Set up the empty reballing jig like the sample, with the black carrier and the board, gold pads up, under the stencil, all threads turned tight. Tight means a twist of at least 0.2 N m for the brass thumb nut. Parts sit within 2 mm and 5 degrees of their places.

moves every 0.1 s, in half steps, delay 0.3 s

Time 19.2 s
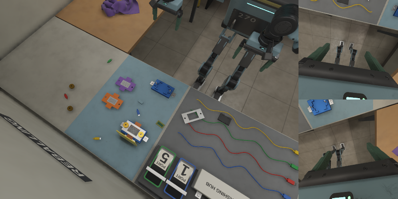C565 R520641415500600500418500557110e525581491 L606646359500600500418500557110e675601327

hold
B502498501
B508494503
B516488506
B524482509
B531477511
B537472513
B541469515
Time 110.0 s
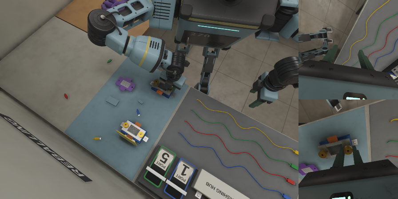C565 R526690352500600499583500444025e458608372 L614666326500600500469500405064e689621336

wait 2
R498502501500544500500e498508501
R498502501500590500500
R498502501500606500500e496506501
R500502500500606500500
R500502500500606500500e497510499
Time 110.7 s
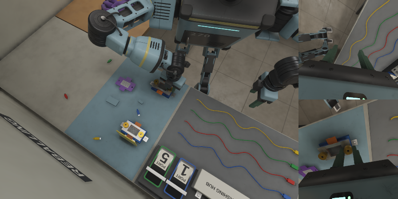C565 R526691352500600499568500427025e457609372 L614666326500600500469500405064e689621336

R500502500500606500500 Le500500500
R500502500500606500500
R500502500500608500500
R499502498500608500500
R499502498500606500500e497508499
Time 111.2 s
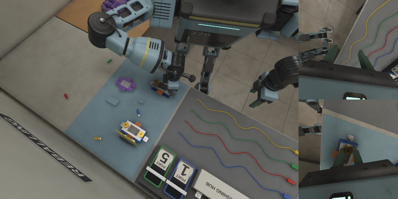C565 R526691352499600499475499403025e457611372 L613667327500600500469500405064e689621336

R499502498500606500500
R499502498500606500500
R499502498500606500500e498508501
R499502498500606500500
R499502496498608501500e497506499
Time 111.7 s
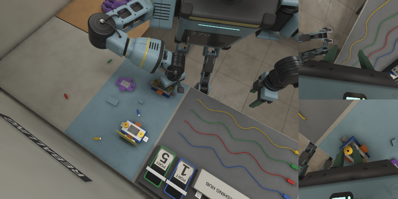C565 R526691352499600500405499470025e457611372 L614666327500600500469500405064e689620336

R499502496498608501500
R499502496500606500500e498506501
R497502497500606500500
R497502497498608501500e497506503
R497502497498600501500
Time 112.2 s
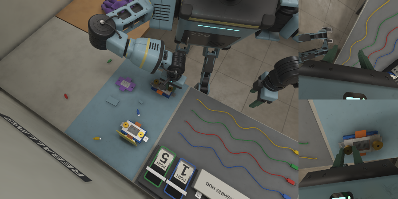C565 R527691352499600500424500565025e456613372 L614666326500600500469500405064e689621336

R497502499500562500500
hold
hold
hold
R500500500
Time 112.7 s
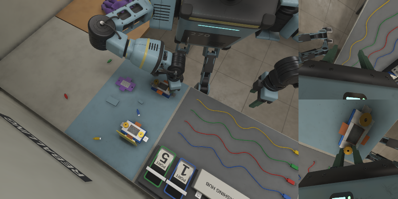C565 R527691352500600500491500600025e456614372 L614666326500600500469500405064e689621336

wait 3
R497502499500456500510
R497502499500410500500e500494500
R497502499500392500500
R500500500500392500500e499498498
R500498500500392500500
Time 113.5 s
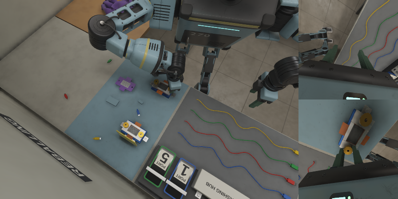C565 R526691352499600500469500595035e456613372 L614666326500600500469500405064e689621336

R500500500500392500500e500494500
R500500500500392500500
R500500500500392500500e500496500
R500500500500392500500
R500500500500392500500e502496499
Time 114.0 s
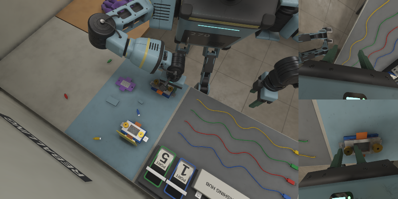C565 R526691352499600499402499522035e457611372 L614667326500600500469500405064e689621336

R500500500500392500500
R500500500500392500500e500498500
R500500500500392500500
R500500500500392500500e498496501
R500500500500392500500
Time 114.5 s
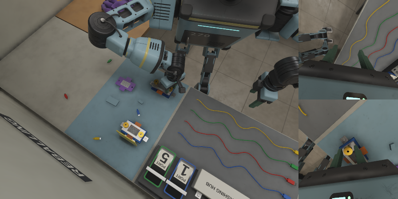C565 R526691352499600499431499428035e457610372 L614666326500600500469500405064e689621336

R500500500500392500500e502496499
R500500500500392500500
R500500500500392500500e498496501
R500500500500392500500
R499500498500392500500e498498501
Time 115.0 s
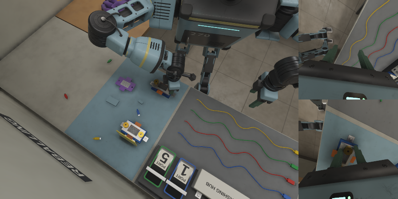C565 R526691352499600500526500403035e458609372 L614666326500600500469500405064e689621336

R499500498500392500500
R500500500500392500500e498496501
R500500500500392500500
R500500500500392500500e500498500
R500500500500392500500
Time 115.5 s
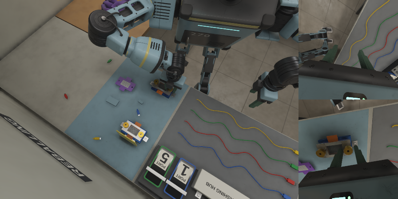C565 R526691352499600500596501472035e458608372 L614666326500600500469500405064e689621336

R500500500500392500500e498498501
R500500500500392500500
R498500501500408500478
R500500500500482500500e498504501
R500500500500564500500
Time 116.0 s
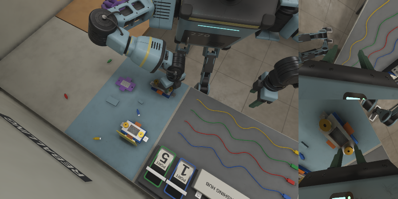C565 R526691352499600499573501568035e459607371 L614666326500600500469500405064e689621336

R499500498500602500500
R499500498500610500500e496508501
R499500498498612501500
R499500496498612501500
R499500496500610500500e498506501
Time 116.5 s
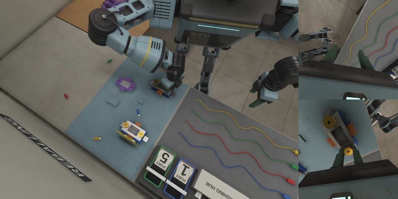C565 R526691352499600500588501548026e458607372 L614666326500600500469500405064e689621336

R499500496500610500500
R497500497498610501500e498508501
R497500497498610501500
R497500497500610500500
R497500497500610500500e499506503
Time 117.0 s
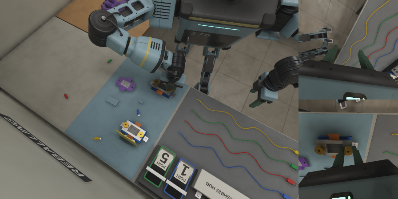C565 R527691352500600500586500449026e458609372 L614666326500600500469500405064e689620336

R497500497499612503500
R496500499499612503500e496504501
R496500499500610500500
R496500499500610500500e498508501
R496500499501610502500
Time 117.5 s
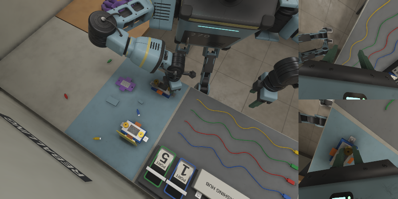C565 R527691352499600499501499400026e458610372 L614666326500600500469500405064e689621336

R496500499501610502500e496504501
R496500499501612502500
R498500501500612500500e500508500
R498500501500610500500
R498500501500610500500e498506501
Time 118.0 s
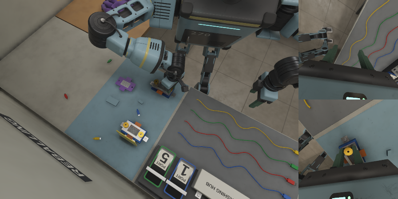C565 R527691352499600499415499448026e457611372 L614667326500600500469500405064e689621336

R498500501500608500500
R498500501500608500500e498508501
R498500501500608500500
R500500500500608500500e497504499
R500500500500608500500
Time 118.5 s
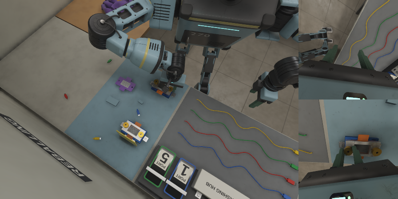C565 R526691352499600499412500547026e457612372 L614666326500600500469500405064e689621336

R500500500500602500500e496506501
R500500500500564500500
R500500500500522500500
hold
hold
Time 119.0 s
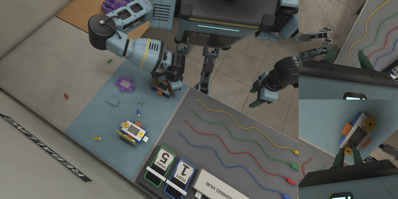C565 R526691352499600499488501599026e456614372 L614666326500600500469500405064e689621336

R500500500500454500510
R500500500500408500509e499496498
R500500500500392500500
R500500500500392500500e499498498
R500500500500392500500
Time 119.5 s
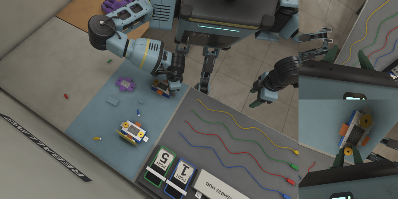C565 R526691352499600499469500595036e456613372 L614666326500600500469500405064e689621336

R500500500500392500500e502496499
R500500500500392500500
R500500500500392500500e504498499
R499500498501392502500
R499500498501392502500e501498497
